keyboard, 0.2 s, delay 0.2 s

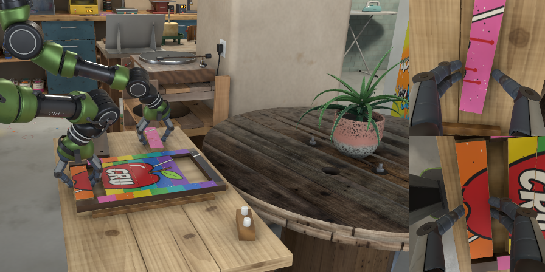R -317 545 1060, -3 96 28, 94 -7 34, 38, tips 0 -27 144, 12 28 146, -12 28 146. L -159 556 1416, -12 96 25, 94 4 32, 53, tips 0 36 146, 12 -34 147, -12 -34 147. Base. Camera 1356, 1 36 93, 100 -3 0

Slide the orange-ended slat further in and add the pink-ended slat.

R> a1 r1 z2 thumb 0 -10 2 index 0 10 2 middle 0 10 2 L> x12 thumb 0 4 0 index 0 2 0 middle 0 2 0
